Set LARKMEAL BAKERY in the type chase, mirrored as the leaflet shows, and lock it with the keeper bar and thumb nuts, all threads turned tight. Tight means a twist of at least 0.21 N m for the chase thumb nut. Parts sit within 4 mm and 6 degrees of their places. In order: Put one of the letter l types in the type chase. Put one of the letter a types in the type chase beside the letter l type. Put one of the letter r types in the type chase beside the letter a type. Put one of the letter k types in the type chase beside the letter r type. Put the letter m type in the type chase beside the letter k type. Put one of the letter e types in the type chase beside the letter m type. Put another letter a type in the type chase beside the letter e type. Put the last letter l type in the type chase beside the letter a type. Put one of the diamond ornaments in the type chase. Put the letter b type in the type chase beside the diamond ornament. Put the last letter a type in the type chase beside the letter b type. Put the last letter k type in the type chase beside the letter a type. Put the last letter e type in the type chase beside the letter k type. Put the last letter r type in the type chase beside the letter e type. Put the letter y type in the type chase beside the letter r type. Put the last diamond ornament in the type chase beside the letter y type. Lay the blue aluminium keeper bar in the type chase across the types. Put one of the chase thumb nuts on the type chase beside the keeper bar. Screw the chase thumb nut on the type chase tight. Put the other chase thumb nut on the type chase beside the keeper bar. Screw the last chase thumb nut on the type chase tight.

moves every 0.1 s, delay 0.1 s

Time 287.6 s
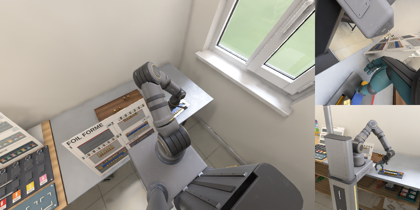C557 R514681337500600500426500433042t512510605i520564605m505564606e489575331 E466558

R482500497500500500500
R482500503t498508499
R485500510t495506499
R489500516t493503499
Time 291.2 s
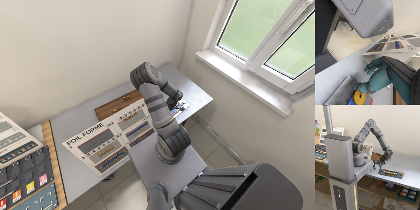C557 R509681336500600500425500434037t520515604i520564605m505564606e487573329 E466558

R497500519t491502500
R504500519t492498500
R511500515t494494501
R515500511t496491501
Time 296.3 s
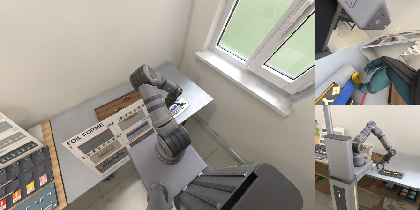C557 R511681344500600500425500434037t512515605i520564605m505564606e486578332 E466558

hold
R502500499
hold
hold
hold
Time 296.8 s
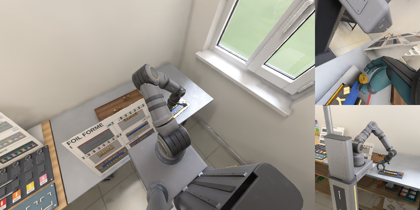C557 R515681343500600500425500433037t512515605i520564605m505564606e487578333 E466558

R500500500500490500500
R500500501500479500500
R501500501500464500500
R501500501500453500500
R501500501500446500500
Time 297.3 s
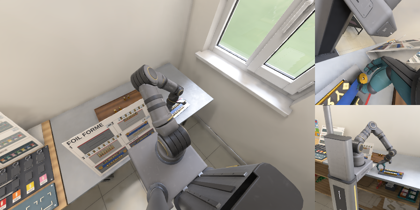C557 R515681343500600500440500420037t512515605i520564605m505564606e485579332 E466558

R500500501499443500500
R500500502500443499500
R501500502500445499500
R501500501500452500500
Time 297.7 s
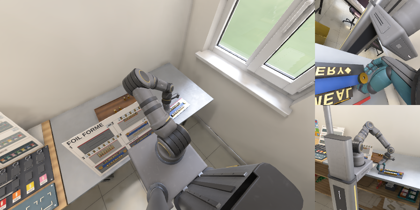C557 R515682343500600500500500400037t512515605i520564605m505564606e477580327 E466558

R501500501499463500500
R500500501500477500500
R500500501
hold
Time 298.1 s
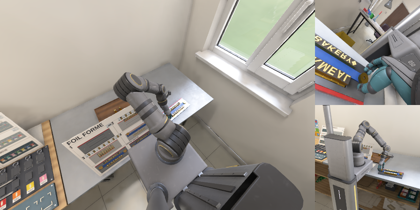C557 R516682344500600499546500411037t512515605i520564605m505564606e472578321 E466558

hold
R500499500500499499500t500504500i500497500m501497500
Rt500506500i500495500m501494500
Ri500495500
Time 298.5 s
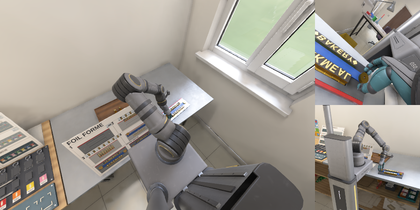C557 R515682344500600500549500413034t512516605i520563605m505563606e471578320 E466558

R500500500t500505500i500494500m500494500
R500501500500501500500t500505500i500494500m500494500
Rt500505500i500494500m500499500
R500501501500502500500t500500499i500499499m500498499
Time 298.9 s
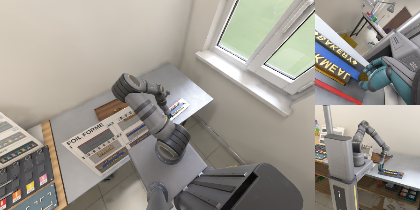C557 R515682343501600500549500413023t513522605i520557606m506557606e471578320 E466558

R500500501500505500500t501508498i499496499m499495498
R500500501500515500500t502515495i499492497m499491496
R500500501500526500500t502520493i499489497m499489496
R501500501500535500500
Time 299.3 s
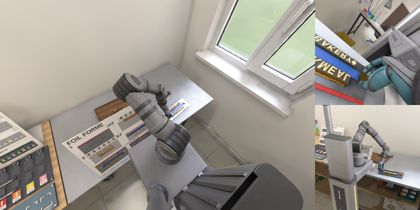C557 R515682344501600500541500409020t512524604i520557605m505556605e471578321 E466558

R501500501500539500500i498489497
R501500500500540500500t503518494
R501499500500541501500e517503516
R501499500501541501500t504518494
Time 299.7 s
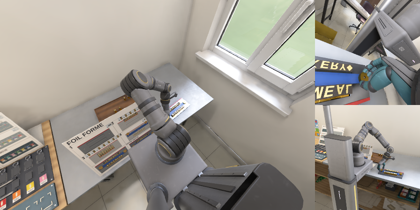C557 R516682344501600500497500400019t511524604i520556605m505556605e477580327 E466558

R501500500501541500500
R501500500500540500500
R501500500500538500500
R500499500500527500500
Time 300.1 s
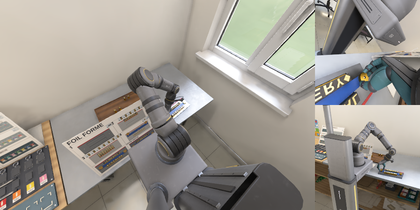C557 R516682344501600500452500412019t511524604i520556605m505555605e482580331 E466558

R500499500500515500500
hold
hold
Rt506519494
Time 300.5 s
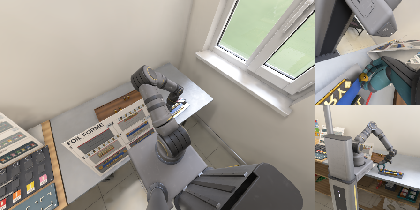C557 R516682343501600499436500423019t510524604i520556605m505556605e486580333 E466558

R500500501501501500500
R500499501501509501500
R500499501501517501500
R500499501501524501500
R500499501500525500500
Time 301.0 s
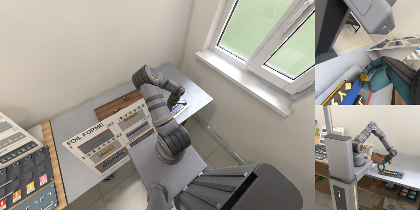C557 R516682344500600500428500431019t510524604i520556605m505556605e487579333 E466558

R500499500500519500500t507519494
hold
hold
hold
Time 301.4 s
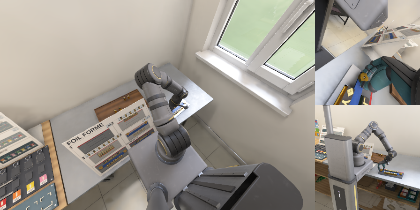C557 R516682343500600500416500446019t510524604i521555605m505556605e490578334 E466558

R499500500500509500500t509519494i498489497e485514500
R499500500499517500500e463540499
R499499501500516500500e462544498
hold
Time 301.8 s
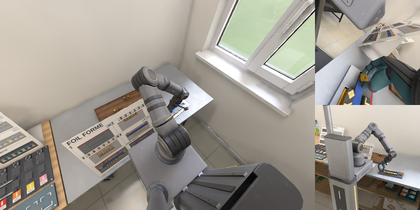C557 R515682343500600499410500456019t509524604i521554605m505555605e485582334 E466558

R500499501501503500500t511520493
hold
hold
Rt508515495i498492497m500494498
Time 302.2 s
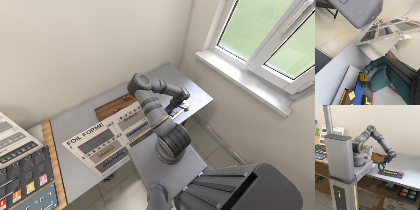C557 R515682344500600500408500460019t510524604i521555605m505555605e479590333 E466558

Rt503505499i499497499m500498499
Rt500499500i500501500m500501500e497502499
Rt500499500i500501500m500501500
R500499500t500498500i500502500m500502500
Rt501498500i500502500m500502500
Rt501494500i500506500m500505500
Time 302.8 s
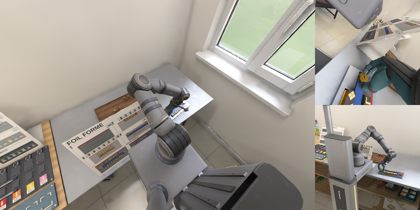C557 R516682344500600500408500460023t509522604i521557605m505557605e479590333 E466558

Rt502489500i499510500m500511500
Rt502490500i499509500
Ri499506500
hold
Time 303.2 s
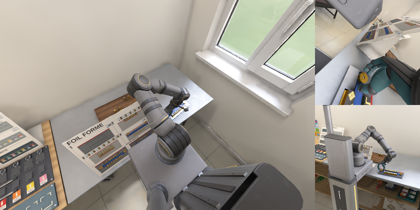C557 R515682344500600500408500460040t511513604i521566605m505566605e479590333 E466558

Rt501499500
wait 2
R500498500e498502499
R500489500e489509495
R500479502500497500500e482514491
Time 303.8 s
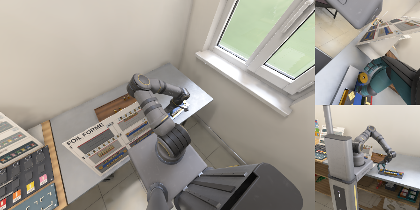C557 R515681344500600500408500460045t512510604i520568605m505568605e479590333 E466558

R498469507500483500500e484500488
R495465514500467500500e486492486
R493467520500454500500e489489487
R493472522499448500500e488496488
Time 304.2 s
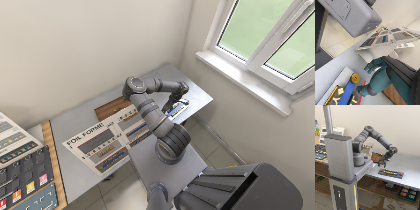C557 R515671346500600501419500441046t512510604i520568605m505568605e474591330 E466558

R493477523499445500500e488499488
R493478523499445500500e487498486
R493479523500445500500e486499485
R493479523500445500500
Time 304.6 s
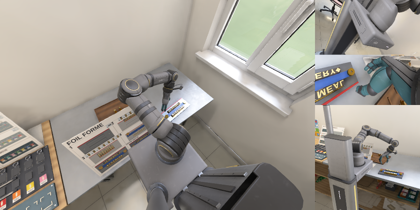C557 R512663354500600500470500405046t512510604i520568605m505568605e470590325 E466558

R493479523500445500500
R493479523500445500500
R493479523500445500500
R493479523500445500500
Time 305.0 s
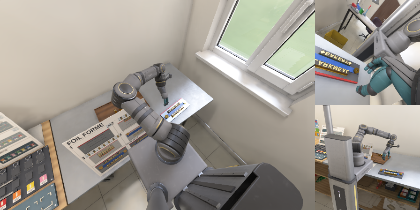C557 R510656361500600500534500406046t512510604i520568605m505568605e465588319 E466558

R493479523500445500500e487489472
R493479523500445500500e488488470
R493479523500446500500e490486468
R493478522500446499500
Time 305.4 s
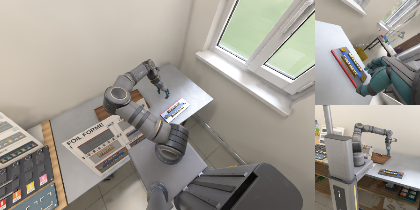C557 R507649369500600499584500446046t512510604i520568605m505568605e461584310 E466558

R493479522500446500500
R493479522500445500500
R493479522500445500500
R494479522501445500500
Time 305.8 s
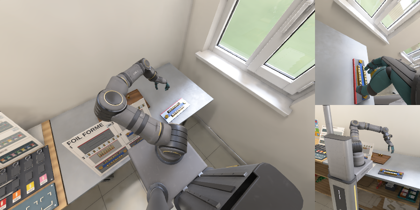C557 R505642377500600499600500507046t512510604i520568605m505568605e460577300 E466558

R494479521501445500500
R494480520501445500500
R494480519500445500500
R495481519500445500500
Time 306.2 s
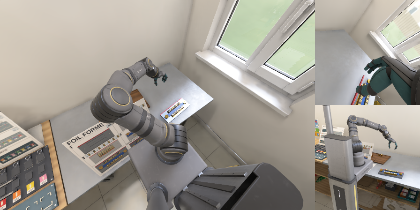C557 R503635384500600499576500566046t512510604i520568605m505568605e468563293 E466558

R495482518500445501500
R496483517500446501500
R496482514500448501500
R497481513500450500500
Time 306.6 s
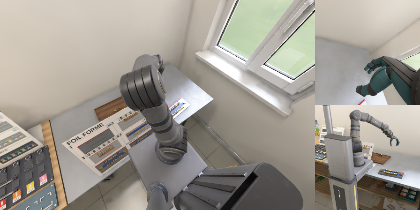C557 R500629389501600498521501598046t512510604i520568605m505568605e491548293 E466558

R498480510501450500500
R498482509501449501500
R499486503500447502500
R501491496500446502500
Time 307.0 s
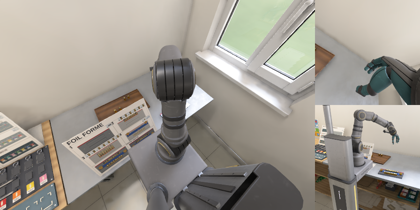C557 R500623393502600500464501593046t512510604i520568605m505568605e507545297 E466558

R504500483499445502500
R509508469499444502500
R514519454499445502500
R518528442499445502500
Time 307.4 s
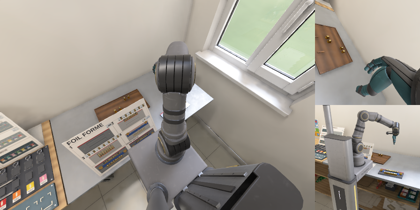C557 R502623386502600501415501553046t512510604i520568605m505568605e510546303 E466558

R521535433498449501500
R521539428498452501500
R522541427498457500500
R522541428498461501500
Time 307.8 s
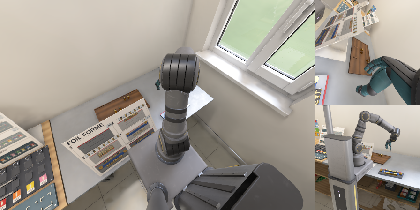C557 R509634365501600502400501497046t512510604i520568605m505568605e512547305 E466558

R518538439497469500500e499502506
R513534456497478500500e497504510
R506524475498487500500
R503514489
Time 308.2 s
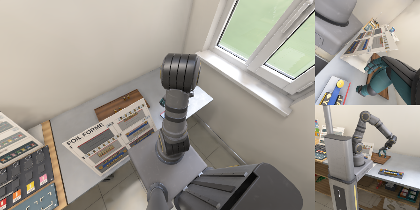C557 R515647346500600501407501463046t512510604i520568605m505568605e513547306 E466558

hold
hold
hold
hold
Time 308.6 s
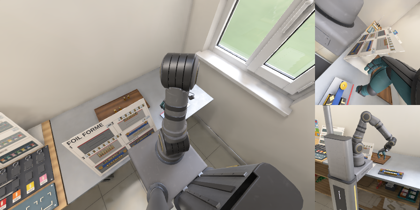C557 R515649344500600501408500460046t512510604i520568605m505568605e513548307 E466558

hold
hold
hold
hold
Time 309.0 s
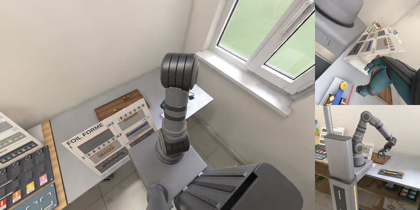C557 R515649344500600500408500460046t512510604i520568605m505568605e513548307 E466558

hold
hold
hold
hold
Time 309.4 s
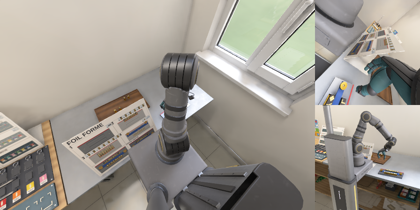C557 R515649344500600500408500460046t512510604i520568605m505568605e513548307 E466558

done
